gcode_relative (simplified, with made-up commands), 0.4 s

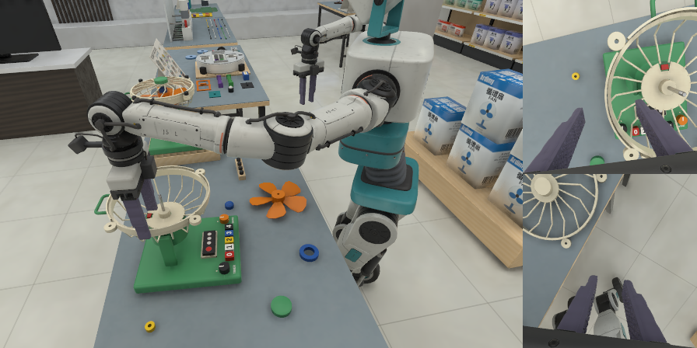R 352 -285 212, 0 0 -100, -55 -83 0, 38. L 446 628 275, 2 -3 -100, 49 -87 3, 76. Base. Camera 4 982 756, 34 -74 -59, -92 -40 -2

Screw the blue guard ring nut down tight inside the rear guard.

T2 G91 G1 X0.0 Y0.2 Z6.6 A0.0 B0.0 C0.0 S79.7
